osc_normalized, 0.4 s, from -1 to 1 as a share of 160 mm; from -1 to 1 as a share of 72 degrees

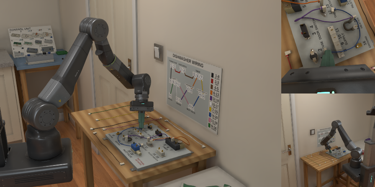R 513 112 35, -13 -46 -88, -99 0 14, 0. Base. Camera 215 -1306 723, 19 92 -34, 98 -21 -1

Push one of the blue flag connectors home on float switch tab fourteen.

[0.009, 0.044, 0.090, 0.000, 0.000, 0.000, 1.00, 0.000, 0.000, 0.000]
